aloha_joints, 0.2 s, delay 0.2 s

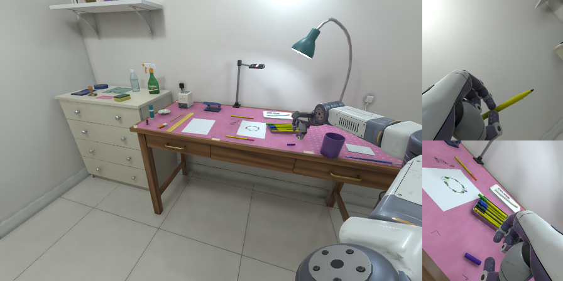R joints 49 103 -59 65 94 -34 9, 401 -852 66, 19 -17 -97, 73 -64 26, 15, tips 17 26 106, 17 68 107, 6 43 74, -10 40 66, -21 39 60. L joints 25 25 -10 139 -3 -77 27, 556 239 151, 76 8 -65, -64 -6 -76, 0, tips 17 -36 107, 19 -53 109, 6 -45 63, -10 -43 56, -22 -41 51. Torso joints 453. Base. Head -43 29. Camera 117 -62 442, 64 -60 -48, -68 -73 0
[0.442, 0.435, -0.181, 2.423, -0.050, -1.347, 0.480, 0.00, 0.017, -0.036, 0.107, 0.019, -0.053, 0.109, 0.006, -0.045, 0.063, -0.010, -0.043, 0.056, -0.022, -0.041, 0.051, 0.853, 1.799, -1.031, 1.136, 1.644, -0.587, 0.164, 0.15, 0.017, 0.026, 0.106, 0.017, 0.068, 0.107, 0.006, 0.043, 0.074, -0.010, 0.040, 0.066, -0.021, 0.039, 0.060, 0.453, 0.000, 0.000, 0.000, -0.747, 0.501]

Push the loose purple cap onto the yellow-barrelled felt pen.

[0.442, 0.435, -0.181, 2.423, -0.050, -1.347, 0.480, 0.00, 0.018, -0.057, 0.095, 0.025, -0.030, 0.085, 0.006, -0.045, 0.063, -0.010, -0.043, 0.056, -0.022, -0.041, 0.051, 0.863, 1.648, -0.897, 0.933, 1.605, -0.815, 0.031, 0.15, 0.017, 0.026, 0.107, 0.017, 0.068, 0.107, 0.006, 0.044, 0.074, -0.010, 0.040, 0.066, -0.021, 0.039, 0.060, 0.453, 0.000, 0.000, 0.000, -0.745, 0.501]
